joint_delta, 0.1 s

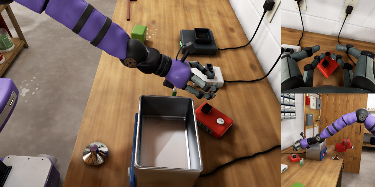R joints -16 47 -14 82 18 -16 73, 863 55 135, 92 -6 -38, 3 -98 21, 36, tips 18 -26 131, 18 26 131, -18 14 149, -18 -16 150. Torso joints 532. Camera 676 -383 575, -3 67 -74, 100 6 1

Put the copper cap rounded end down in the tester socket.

R513513517500484469502501t500499500i500500500m500495498r500505498
